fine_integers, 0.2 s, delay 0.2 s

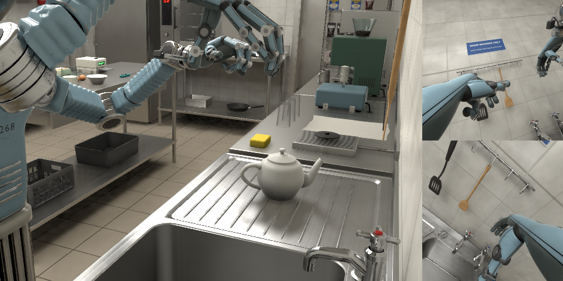R 596 58 1362, 0 0 -100, 100 0 0, 108, tips 16 23 126, 25 155 127, 7 155 127, -11 156 122, -28 156 103. L 485 386 1296, 54 -52 -66, -76 3 -64, 0, tips 77 -99 100, 25 -103 127, 7 -103 127, -9 -59 63, -39 -158 101. Camera 831 -616 1456, -35 88 -30, 93 38 2
59577,5780,136249,22176,22226,-24,10800,1609,2282,12634,2491,15525,12731,654,15510,12730,-1140,15581,12246,-2803,15588,10298,48534,38643,129602,-17207,21677,-12318,0,7676,-9902,10010,2469,-10347,12730,676,-10298,12694,-941,-5865,6268,-3949,-15767,10144

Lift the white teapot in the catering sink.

59552,5783,136259,22174,22226,-17,10800,1608,2282,12634,2492,15526,12730,655,15507,12731,-1141,15580,12247,-2804,15589,10297,50870,42094,130263,-16657,16567,-18370,0,7670,-9903,10015,2466,-10343,12725,677,-10313,12679,-939,-5874,6268,-4001,-15743,10180
